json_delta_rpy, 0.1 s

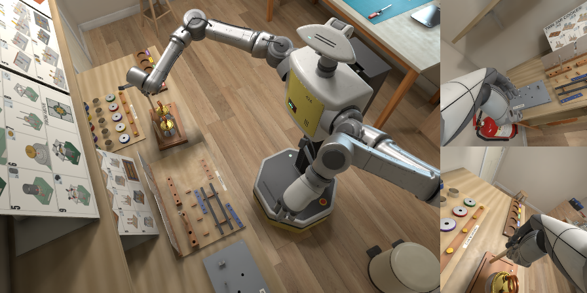R 671 -505 1031, 0 1 -100, -20 -98 -1, 0, tips 17 40 133, 28 57 136, 6 53 133, -11 47 60. L 427 362 1254, 0 0 -100, -96 -27 0, 35, tips 14 -25 134, 26 -77 136, 7 -77 135, -11 -43 71. Base. Camera 659 554 2061, -15 -50 -85, -90 42 -8

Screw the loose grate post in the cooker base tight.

{"right": {"position": {"x": -0.3, "y": -0.1, "z": 0.0}, "thumb": {"thumb_x": 1.1, "thumb_y": 1.0, "thumb_z": -0.1}, "index": {"index_x": 0.0, "index_y": 1.0, "index_z": 0.6}, "middle": {"middle_x": 0.0, "middle_y": -2.7, "middle_z": -1.7}}}
